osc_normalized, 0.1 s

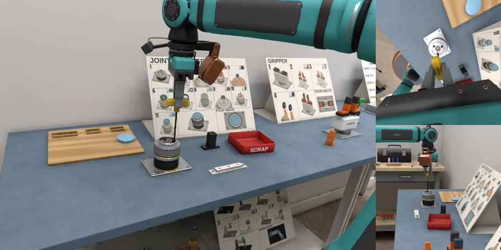R 475 131 1046, 1 0 -100, 94 -35 0, 17. Camera -116 491 1258, 77 -52 -37, -53 -84 8

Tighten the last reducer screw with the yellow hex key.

[-0.005, -0.003, 0.000, 0.018, 0.005, -0.269, 0.84]
